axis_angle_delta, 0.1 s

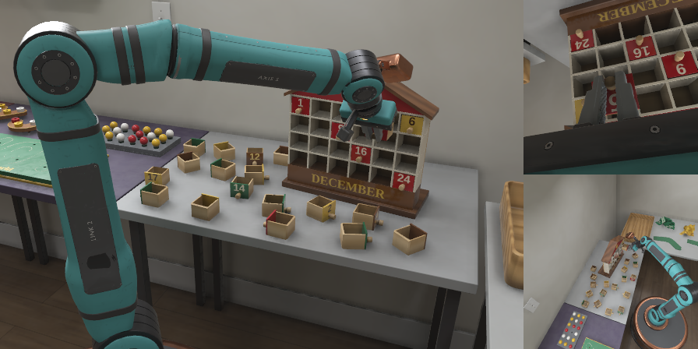R 584 -316 242, 66 3 -75, -5 100 0, 13. Base. Camera -515 -685 671, 77 47 -43, 52 -85 1

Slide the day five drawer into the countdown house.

position: 1.3 0.1 0.1; gripper: 0.9
base: 0.0 0.0 0.0
